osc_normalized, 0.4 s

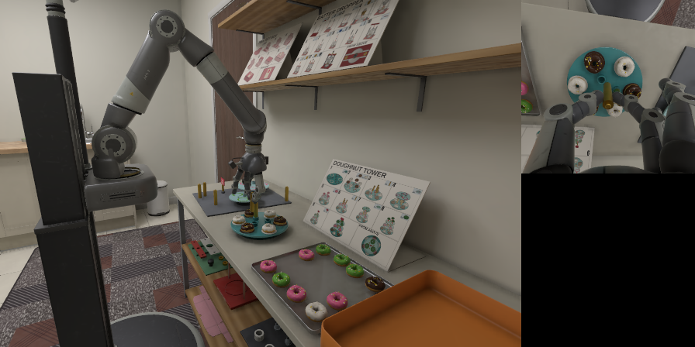R 501 -97 910, -1 6 -100, -7 100 6, 13, tips 0 -20 175, 30 94 176, 0 16 178, -30 94 176. Base. Camera 52 -991 1246, 46 85 -24, 88 -48 0

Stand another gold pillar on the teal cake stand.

[0.012, -0.068, -0.152, 0.000, -0.008, 0.002, 1.00, 0.000, 0.000, 0.000, 0.000, 0.000, 0.000, 0.000, 0.000, 0.000, 0.000, 0.000, 0.000, 0.000, 0.000, 0.000]
